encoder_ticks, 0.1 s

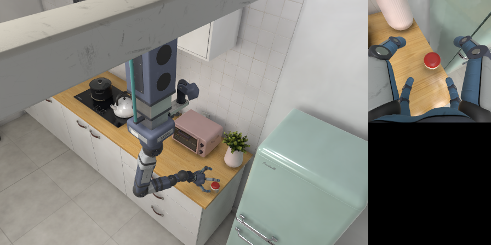R joints 24 -20 117 -1 -42 135, 363 -156 129, 76 -32 -56, -64 -49 -58, 127, tips 0 -71 147, 72 0 147, 0 72 147, -71 0 147. Torso joints 534. Base. Camera -688 -766 1680, 58 48 -66, 67 -74 6
2319,1825,3380,2040,1572,3585,127,0,-71,147,72,0,147,0,72,147,-71,0,147,534,0,0,2048

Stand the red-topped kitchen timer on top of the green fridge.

2323,1859,3321,2047,1592,3585,122,0,-74,148,67,0,148,0,66,148,-65,0,148,534,0,0,2048
